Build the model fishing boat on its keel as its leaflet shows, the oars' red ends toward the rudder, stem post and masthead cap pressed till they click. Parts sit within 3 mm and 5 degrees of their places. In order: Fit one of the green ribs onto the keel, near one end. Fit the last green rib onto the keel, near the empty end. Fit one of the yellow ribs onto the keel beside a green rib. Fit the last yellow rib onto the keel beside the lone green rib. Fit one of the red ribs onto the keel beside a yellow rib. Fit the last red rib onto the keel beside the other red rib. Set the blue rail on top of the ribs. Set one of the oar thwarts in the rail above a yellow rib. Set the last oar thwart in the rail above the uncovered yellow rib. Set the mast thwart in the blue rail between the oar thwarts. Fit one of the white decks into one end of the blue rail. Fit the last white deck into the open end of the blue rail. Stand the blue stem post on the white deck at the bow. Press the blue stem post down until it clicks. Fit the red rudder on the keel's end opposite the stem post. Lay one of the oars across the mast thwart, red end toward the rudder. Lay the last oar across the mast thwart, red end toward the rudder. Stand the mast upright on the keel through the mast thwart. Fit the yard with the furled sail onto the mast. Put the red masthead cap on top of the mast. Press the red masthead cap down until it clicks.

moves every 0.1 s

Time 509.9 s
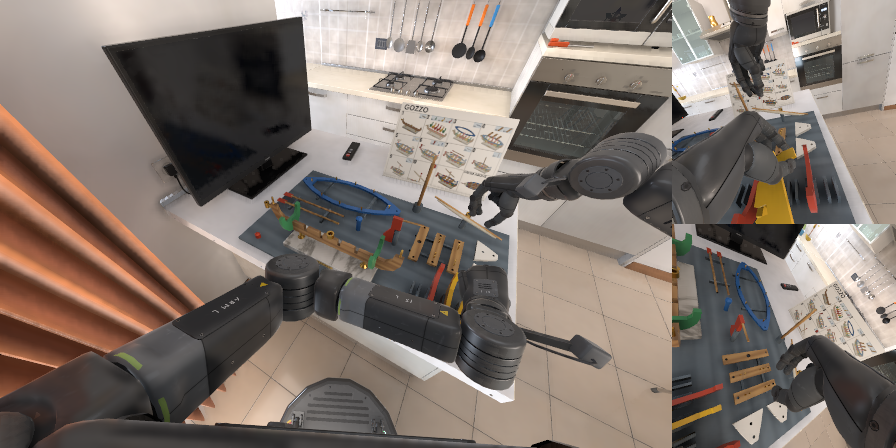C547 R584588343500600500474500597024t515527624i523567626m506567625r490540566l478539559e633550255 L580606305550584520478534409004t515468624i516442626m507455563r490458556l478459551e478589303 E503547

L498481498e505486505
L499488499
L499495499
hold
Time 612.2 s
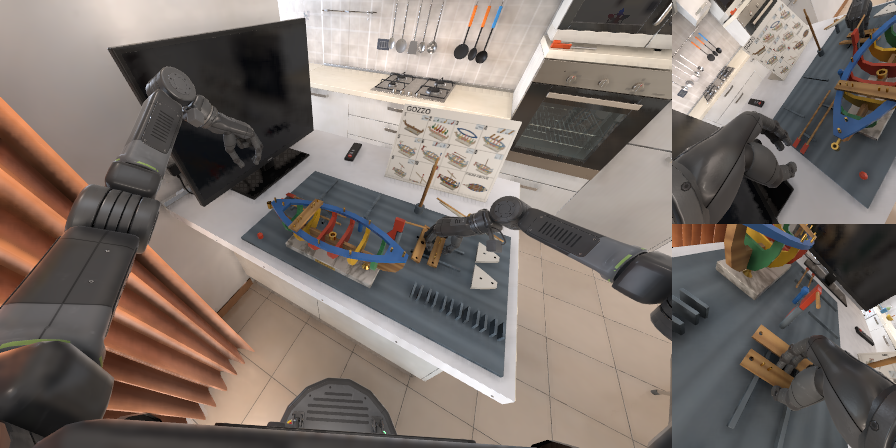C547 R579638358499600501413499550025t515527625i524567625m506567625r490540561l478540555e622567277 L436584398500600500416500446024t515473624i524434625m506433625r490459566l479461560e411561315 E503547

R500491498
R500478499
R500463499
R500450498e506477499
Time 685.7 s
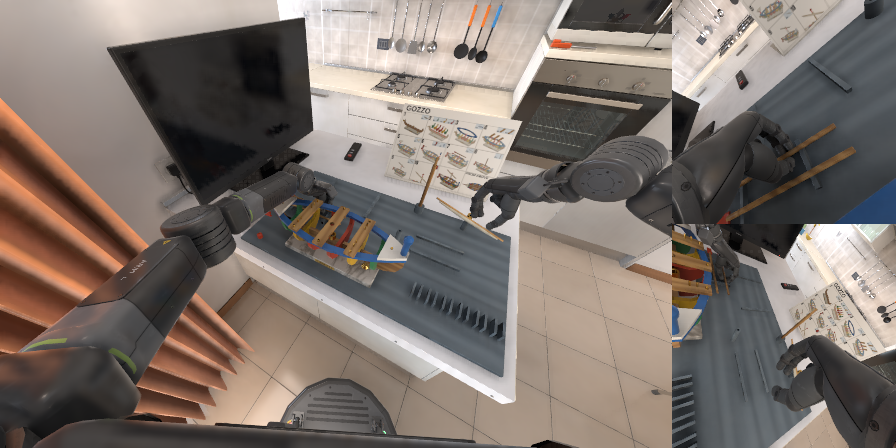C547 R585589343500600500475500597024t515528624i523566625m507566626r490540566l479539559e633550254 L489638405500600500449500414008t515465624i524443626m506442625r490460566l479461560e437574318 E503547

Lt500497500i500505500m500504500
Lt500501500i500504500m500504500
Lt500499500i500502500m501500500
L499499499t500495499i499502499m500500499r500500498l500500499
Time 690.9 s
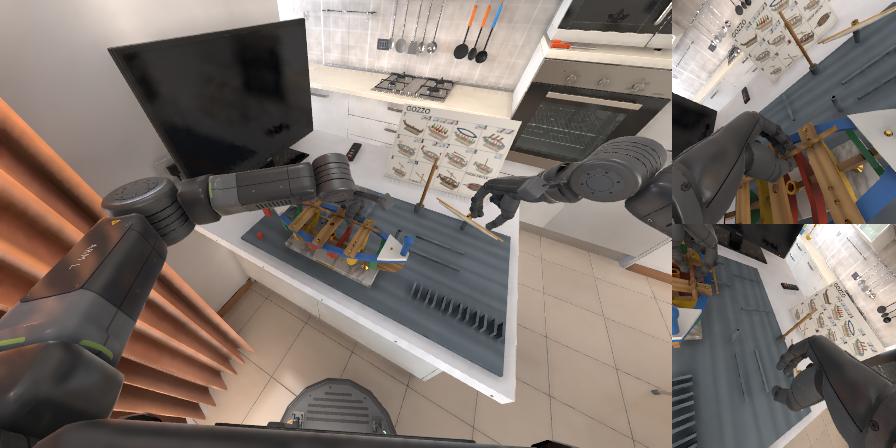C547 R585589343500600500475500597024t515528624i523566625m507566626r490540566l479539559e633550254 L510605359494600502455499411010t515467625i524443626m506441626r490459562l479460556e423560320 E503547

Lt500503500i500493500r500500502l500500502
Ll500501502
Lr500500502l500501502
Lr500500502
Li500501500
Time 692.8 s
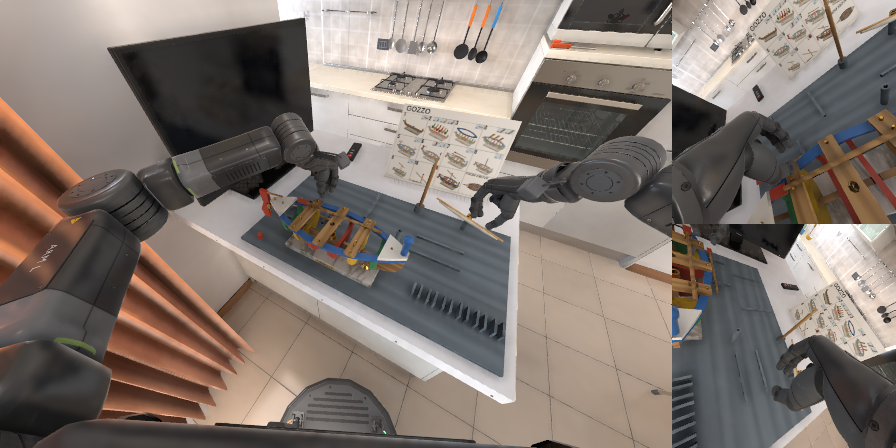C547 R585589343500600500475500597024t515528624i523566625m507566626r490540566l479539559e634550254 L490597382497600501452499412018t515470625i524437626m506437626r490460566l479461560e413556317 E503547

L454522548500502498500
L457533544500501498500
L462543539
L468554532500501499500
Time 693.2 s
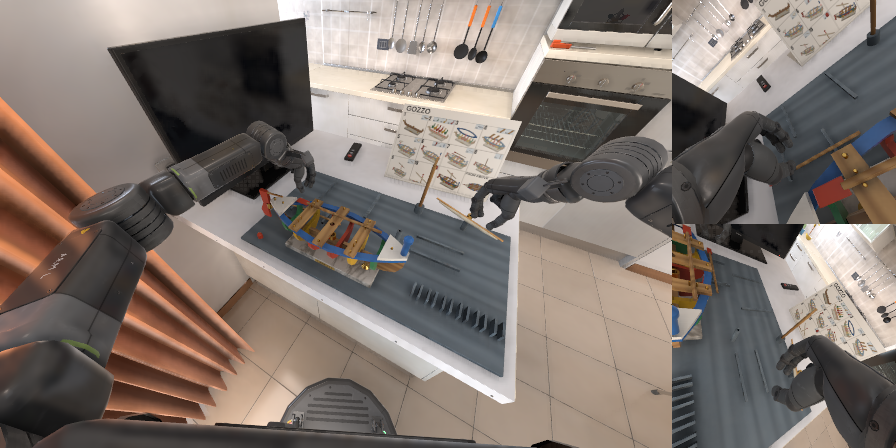C547 R585589343500600500475500597024t515528624i523566625m507566626r490540566l479539559e634550254 L473610401499600500451500413018t515470625i524437626m506437626r490460566l479461560e414563317 E503547

L476557524
L486549514
L495533505
L499516500
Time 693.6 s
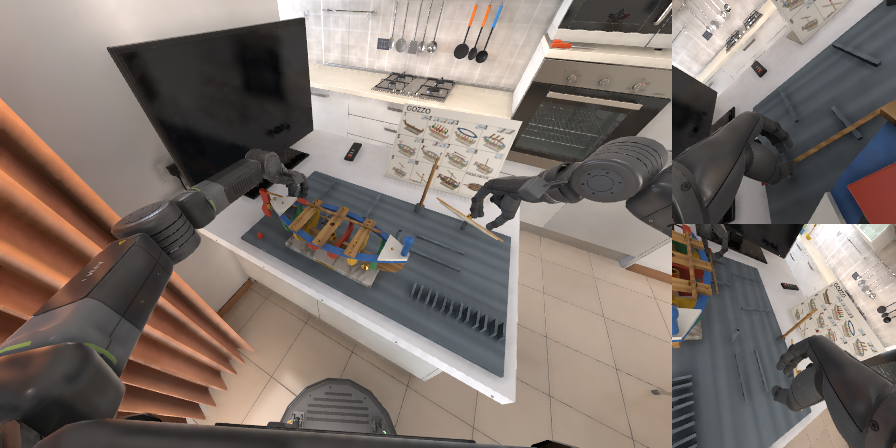C547 R585589343500600500475500597024t515528624i523566625m507566626r490540566l479539559e634550253 L466629408500600499450499414018t515470625i524437626m506437626r490460566l479461560e422571316 E503547

L500506499501500500500
hold
L500499499
hold
hold
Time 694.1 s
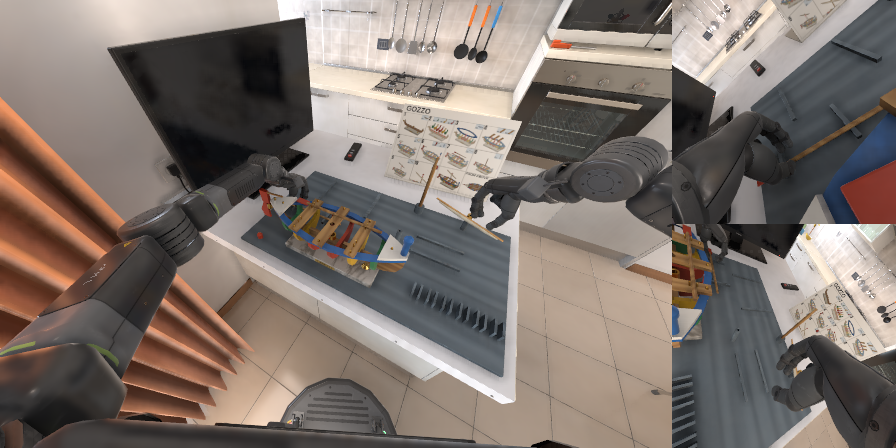C547 R585589343500600500475500597024t515528624i523566625m507566626r490540566l479539559e634550254 L466631408500600500450500414018t515470625i524437626m506437626r490460566l479461560e423572317 E503547

hold
L498505498
L498511497e502502500
L499515497
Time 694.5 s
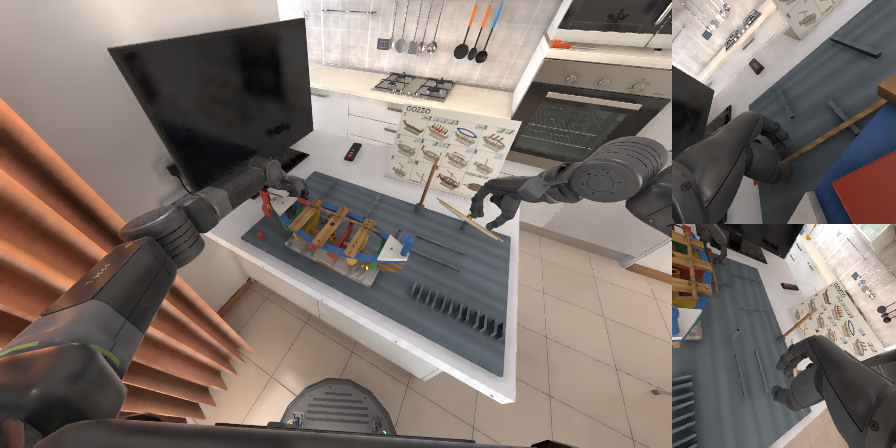C547 R585589343500600500475500597024t515528624i523566625m507566626r490540566l479539559e634550254 L466634407500600500450500414018t515470625i524437626m506437626r490460566l479461560e423573316 E503547

L499513499
L499509499
hold
hold
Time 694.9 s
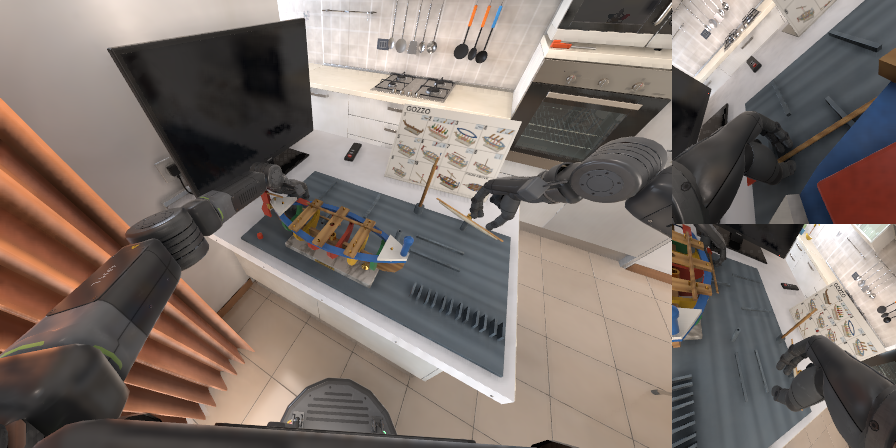C547 R585589343500600500475500597024t515528624i523566625m507566626r490540566l479539559e633550254 L466638408500600500450500414018t515470625i524437626m506437626r490460566l479461560e424574316 E503547

hold
hold
hold
L499500499t500493499i500507499m500506499
hold
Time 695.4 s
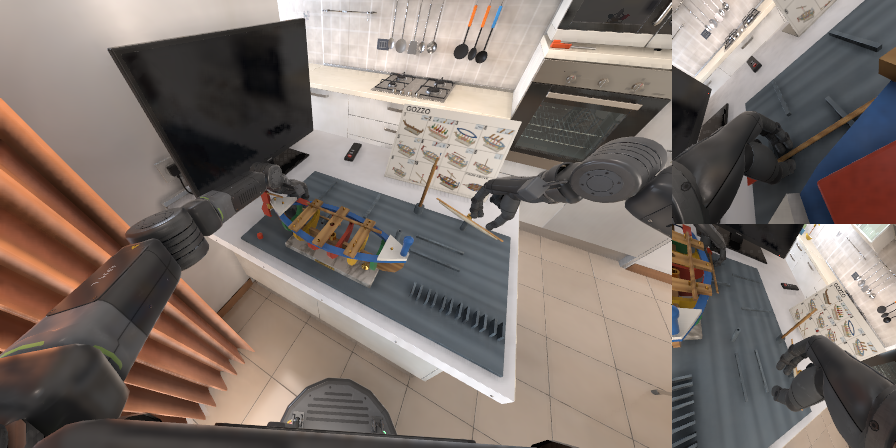C547 R585589343500600500475500597024t515528624i523566625m507566626r490540566l479539559e633550254 L466638408500600500450500414011t515467625i524441625m506440625r490460566l479461560e424575316 E503547

Lt500494500i499506500m500506500
Lt500496500i499504500m500505500
Lt500501500i499500500m500505500
Lt501497499i500502499m500501499
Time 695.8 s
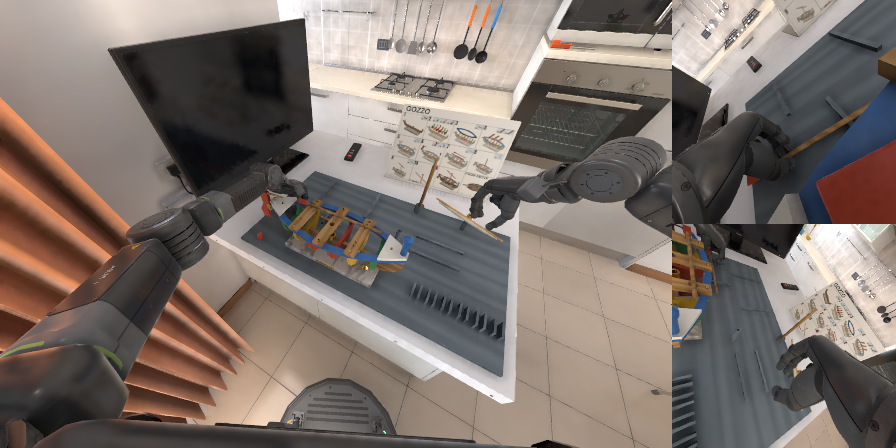C547 R585589343500600500475500597024t515528624i523566625m507566626r490540566l479539559e633550254 L466638408500600500450500414006t515466625i523444625m507445626r490460566l479461560e424575317 E503547

Lt501495498r500500498l500500498
Lt501493498i500503499m500501499
Lt500495499r500500497l500500498
Lr500499498l500499498
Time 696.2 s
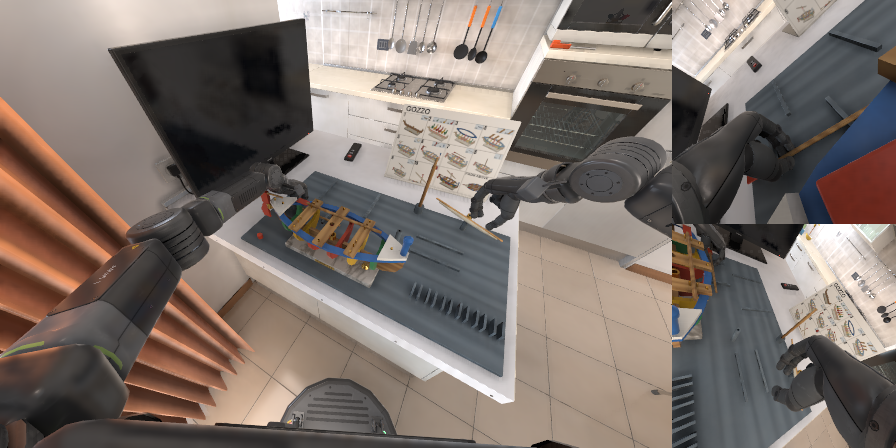C547 R585589343500600500475500597024t515528624i523566625m507566626r490540566l479539559e633550254 L466638408500600500450500414005t515464624i524444625m507444626r490460563l479461557e424575317 E503547

hold
hold
L499493499
L499484499
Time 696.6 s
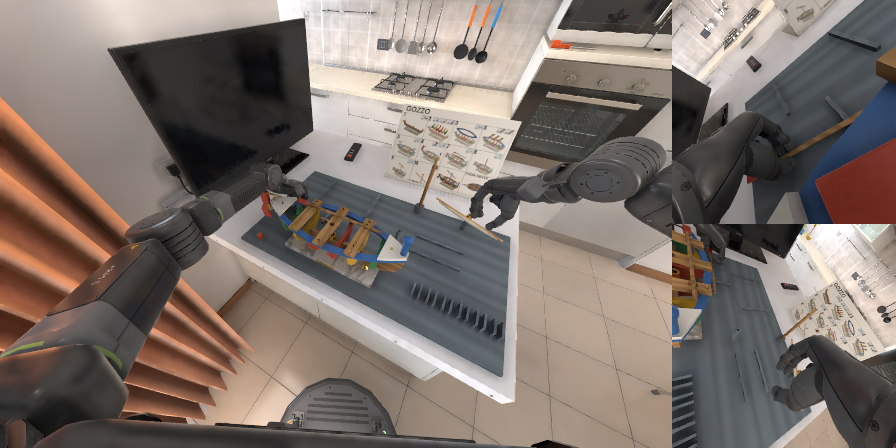C547 R585589343500600500475500597024t515528624i523566625m507566626r490540566l479539559e633550254 L466637407500600500450500414005t515464625i524445625m507444626r490459562l479460556e424574316 E503547

L499466500
L499453499
L499440498
L500436498
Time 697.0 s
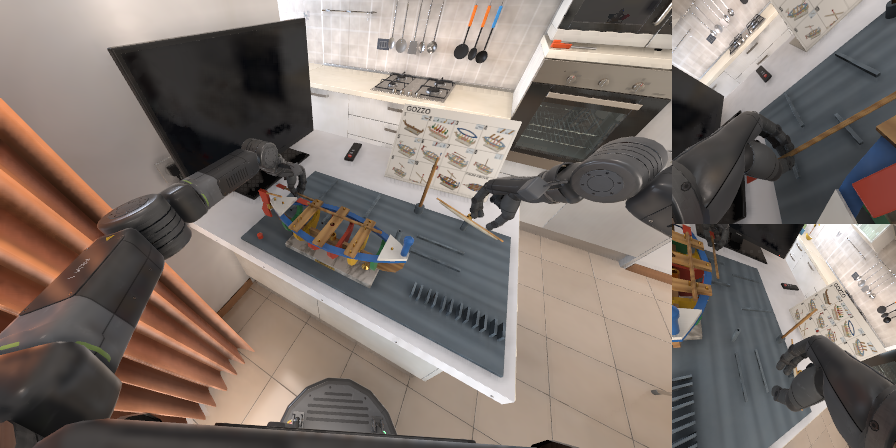C547 R585589343500600500475500597024t515528624i523566625m507566626r490540566l479539559e634550253 L466617407500600501450500414005t515464625i524445625m507444626r490459562l479460556e419567317 E503547

L500442497e492471503
L501454494
L503469484
L508479472
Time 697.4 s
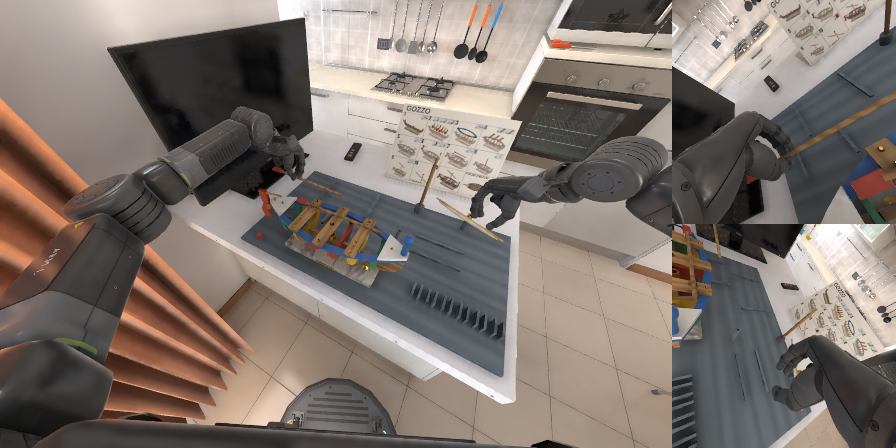C547 R585589343500600500475500597024t515528624i523566625m507566626r490540566l479539559e633550253 L467600403500600500450500414005t515464625i524445625m507444626r490459562l479460556e414558317 E503547

L512487457
L517488445
L520488437e473497486
L521488435e478494488
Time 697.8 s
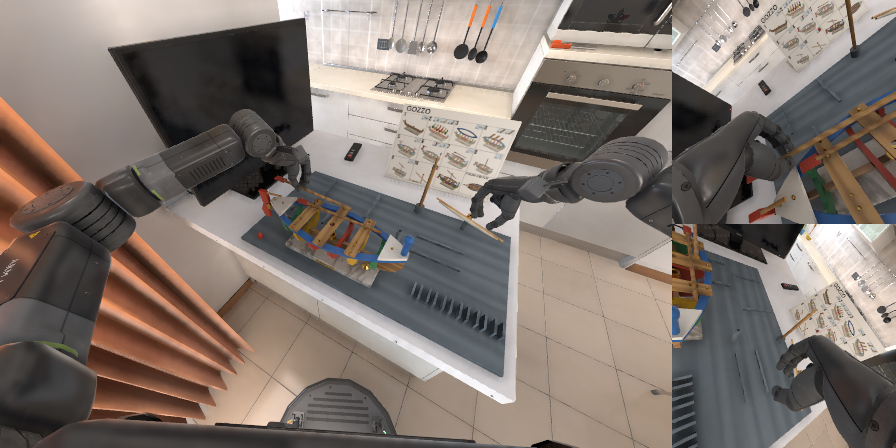C547 R585589343500600500475500597024t515528624i523566625m507566626r490540566l479539559e634550254 L475596381500600501450501413005t515464625i524445625m507444626r490459562l479460556e402557312 E503547

L521489435e483495490
L520493440e488496493
Re501497500 L516501451
L511512464
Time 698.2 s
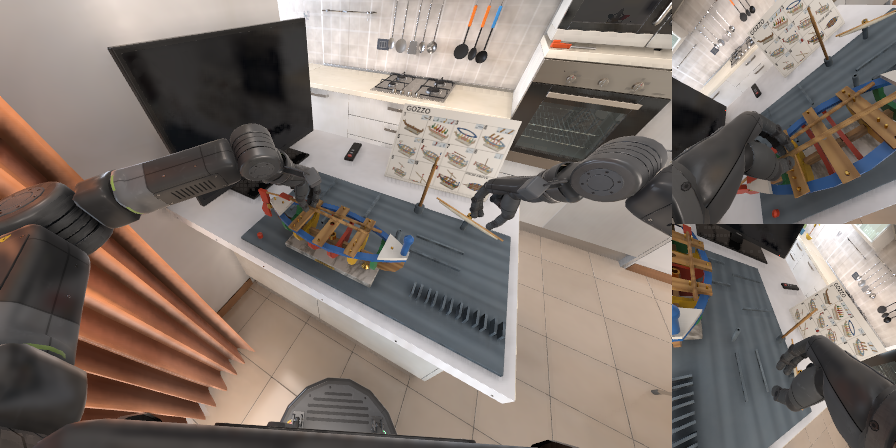C547 R585589343500600500475500597024t515528624i523566625m507566626r490540566l479539559e633550254 L482594360500600501450501413005t515464625i524445625m507444626r490459562l479460556e396555309 E503547

L506516479
L502517489
L500509496
hold
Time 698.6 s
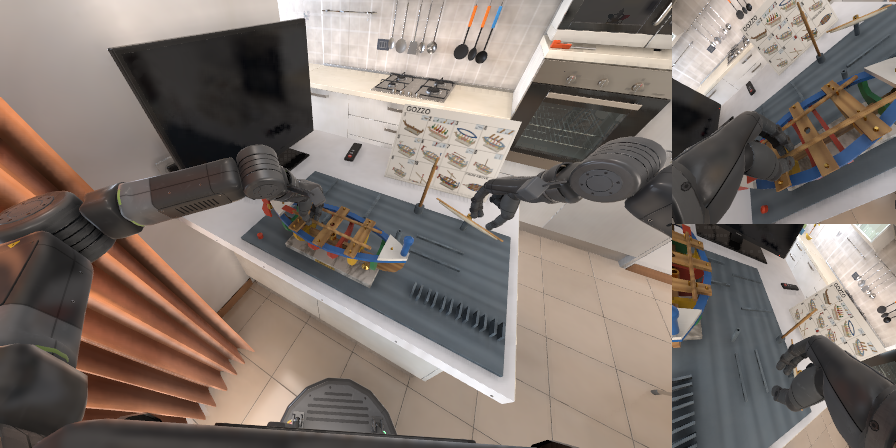C547 R585589343500600500475500597024t515528624i523566625m507566626r490540566l479539559e634549254 L483600355500600500450500414005t515464625i524445625m507444626r490459562l479460556e396558308 E503547

Lt502496499r500500499
hold
hold
L499501500499500499500
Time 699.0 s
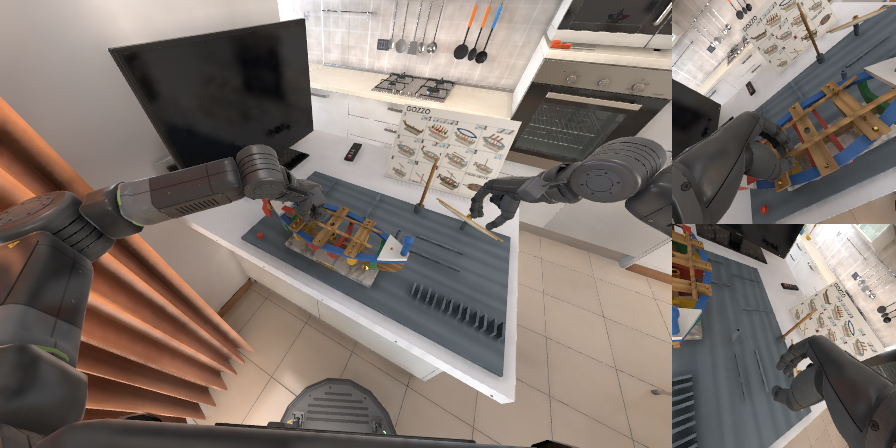C547 R585589343500600500475500597024t515528624i523566625m507566626r490540566l479539559e634549254 L483600355500600500450500414005t516464625i524445625m507444626r490459562l479460556e396558308 E503547

L498504501499499498500
L498505501499498498500
L498505501
L498505500500499499500
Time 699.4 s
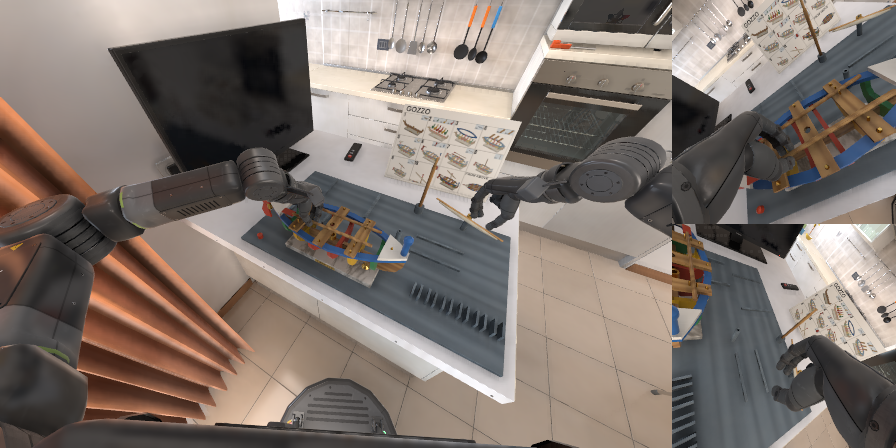C547 R585589343500600500475500597024t515528624i523566625m507566626r490540566l479539559e634549254 L483602356502600499451500413005t516464625i524445625m507444625r490459562l479460556e396560307 E503547

L498505499
L499505499
L499504499
L499502499
